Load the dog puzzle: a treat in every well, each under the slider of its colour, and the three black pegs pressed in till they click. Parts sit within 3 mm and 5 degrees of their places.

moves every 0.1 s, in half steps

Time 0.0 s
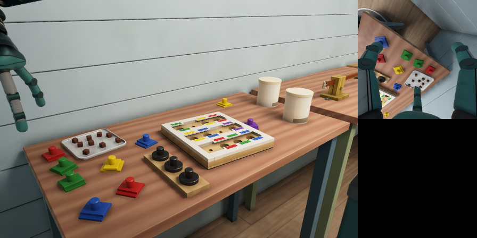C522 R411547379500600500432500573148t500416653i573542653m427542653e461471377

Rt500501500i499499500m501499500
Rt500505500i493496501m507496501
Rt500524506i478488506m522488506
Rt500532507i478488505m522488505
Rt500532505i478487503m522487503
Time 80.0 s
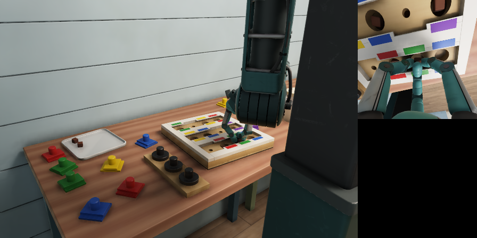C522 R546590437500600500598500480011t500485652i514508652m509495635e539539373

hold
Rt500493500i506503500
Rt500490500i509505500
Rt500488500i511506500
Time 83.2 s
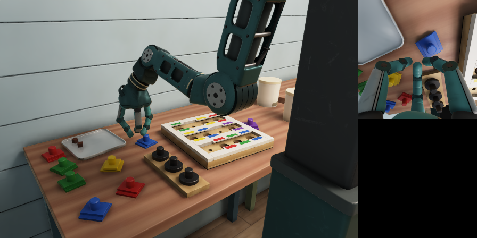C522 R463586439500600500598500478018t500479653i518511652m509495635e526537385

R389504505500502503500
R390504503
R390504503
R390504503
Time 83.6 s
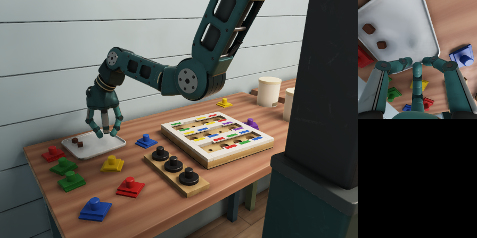C522 R439587439500600500597500477018t500479653i518511652m509495635e510531393

R392506505500502500500
R405508504
R430512503
R460512503
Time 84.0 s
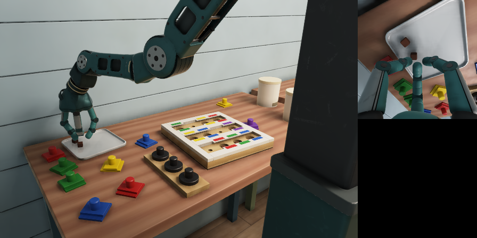C522 R421590440501600500597499477018t500479653i518511652m509495635e493520400

R484506501
hold
hold
hold
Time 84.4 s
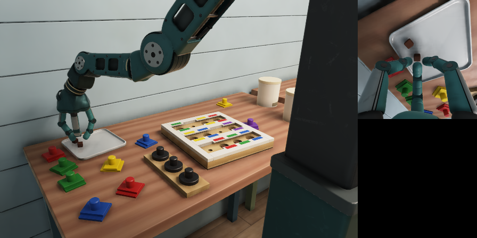C522 R420590440500600500597500476018t500479653i518511652m509495635e491519401

R500510500
R501522498502500501500
R501522498
R501518498
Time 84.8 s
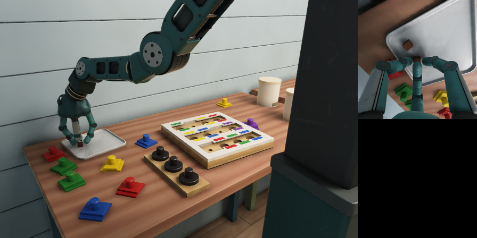C522 R420594440499600501597501477018t500479653i518511652m509495635e491519401

R500508500
hold
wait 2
R500500500t500505500i495497500
hold
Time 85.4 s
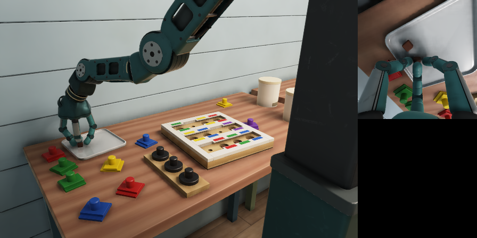C522 R420594440499600501597501477017t500480653i518510652m509495635e491518401

Ri496498500
Rt500503500
Rt500504499i497498500
Rt500505498i496498499
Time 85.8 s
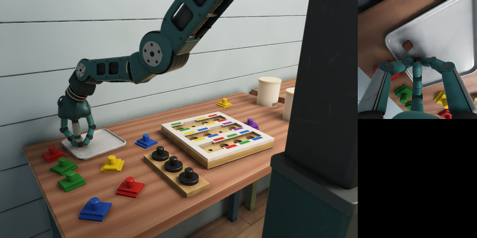C522 R420594440499600501597501477013t500483653i515509653m509495635e491518401

Rt500506498i494497499
Rt500506497i494496498
Ri493496497
Rt500505497i492495495
